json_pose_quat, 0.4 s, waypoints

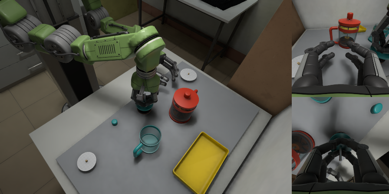R 582 5 76, 1 0 -100, -83 -55 -1, 0, tips 18 -3 144, 18 5 145, -18 2 144, -18 -6 144. L 580 152 85, 95 -21 -24, -21 -98 0, 30, tips 18 23 147, 18 -23 147, -18 -23 147, -18 23 147. Base. Camera 825 -265 600, -39 44 -81, 71 70 4
{"right": {"position": [0.582, 0.005, 0.076], "rotation": [0.003, -0.881, 0.474, -0.004], "gripper": 0.000, "thumb": [0.018, -0.003, 0.144], "index": [0.018, 0.005, 0.145], "middle": [-0.018, 0.002, 0.144], "ring": [-0.018, -0.006, 0.144]}, "left": {"position": [0.580, 0.152, 0.085], "rotation": [0.068, 0.782, -0.083, 0.614], "gripper": 0.030, "thumb": [0.018, 0.023, 0.147], "index": [0.018, -0.023, 0.147], "middle": [-0.018, -0.023, 0.147], "ring": [-0.018, 0.023, 0.147]}, "base": [0.000, 0.000, 0.000]}

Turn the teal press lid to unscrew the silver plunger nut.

{"right": {"position": [0.580, 0.005, 0.081], "rotation": [0.000, -0.960, 0.279, 0.000], "gripper": 0.001, "thumb": [0.018, 0.026, 0.123], "index": [0.018, -0.036, 0.110], "middle": [-0.018, -0.039, 0.110], "ring": [-0.018, 0.036, 0.111]}, "left": {"position": [0.581, 0.152, 0.085]}}
